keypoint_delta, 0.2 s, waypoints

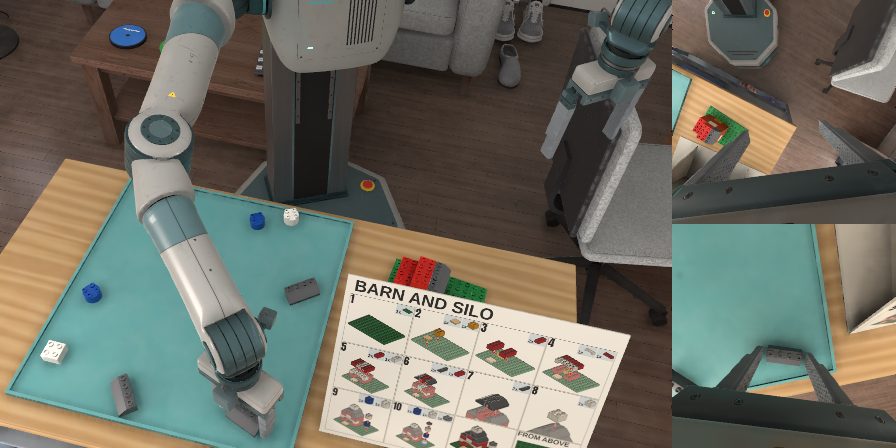R -92 1038 399, 0 100 0, 83 0 -56, 78. L 484 776 817, 0 100 0, 92 0 40, 128. Base. Camera 1064, 5 79 61, 100 -6 0

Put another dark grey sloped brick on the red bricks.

R500502500500501500501500500 L500500500 B500500500
